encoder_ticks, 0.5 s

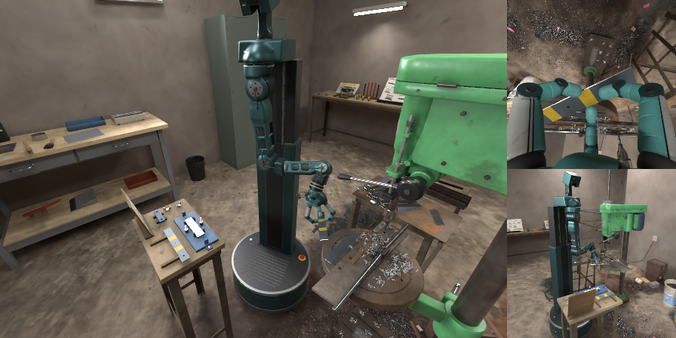R joints -93 -1 100 -33 -109 -48, 133 318 787, 6 31 -95, -75 64 16, 31, tips 0 -25 137, 18 10 134, -23 13 137. Torso joints 717. Base. Camera 981 446 1503, -77 -43 -47, -47 88 -4
992,2034,3191,1668,809,1497,31,0,-25,137,18,10,134,-23,13,137,717,0,0,2048

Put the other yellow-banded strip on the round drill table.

823,2200,3011,1601,855,1193,17,0,-20,134,19,10,135,-19,9,134,717,0,0,2048
